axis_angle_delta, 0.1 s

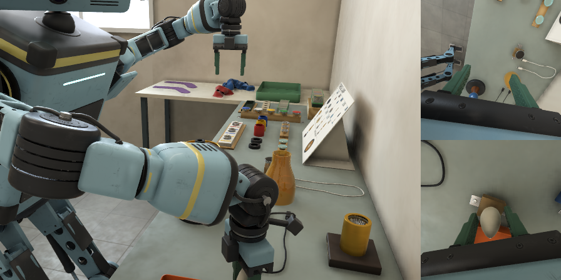R 598 -208 50, 0 1 -100, 56 -83 -1, 50. L 426 431 361, 1 0 -100, 100 8 1, 74. Base. Camera 656 -736 529, -23 91 -33, 97 25 2

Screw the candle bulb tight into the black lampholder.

right position: 0.0 0.0 0.0; gripper: 2.7
left position: 0.0 0.0 0.0
base: 0.0 0.0 0.0
